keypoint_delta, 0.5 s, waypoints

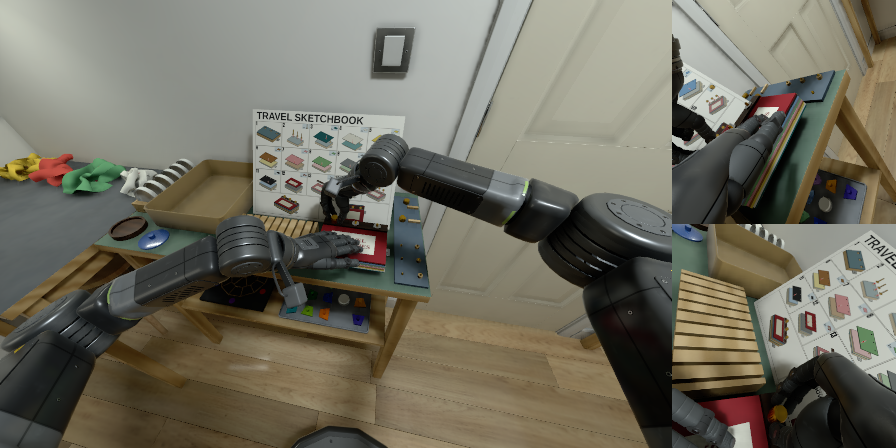R -6 379 433, -5 100 0, -65 -3 76, 14, tips 13 32 124, 24 62 125, 6 61 125, -10 42 56, -22 42 51. L -29 425 285, 9 99 8, -77 12 -62, 30, tips 56 -104 75, 27 -143 97, 4 -153 102, -18 -145 98, -40 -123 85. Base. Head 4 33. Camera 1257, -1 68 73, 100 1 0

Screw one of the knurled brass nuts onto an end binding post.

R500501501519500522481498481t501497499i500504500m500504500r500498504l500498504 L503510503500498498477506480t500500500i500499499m500522519r500501501l500501501 B500500500
